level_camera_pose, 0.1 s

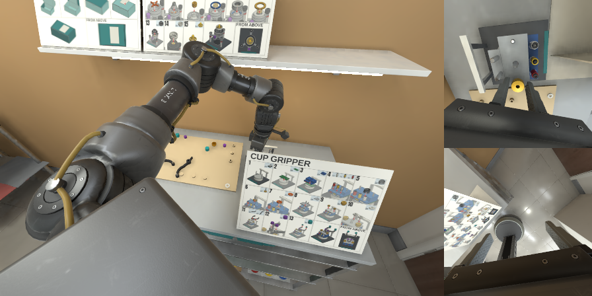R 538 263 66, 0 100 0, 72 0 -69, 110. L 156 524 497, 0 100 0, -47 0 -88, 34. Base. Head 44 44. Camera 638, 0 70 72, 100 0 0
R635566266500600500572500431110 L539631374500600500453500412034 B500500500 E500500

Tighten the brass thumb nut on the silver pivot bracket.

R635566267 L539631374500600500502500400034
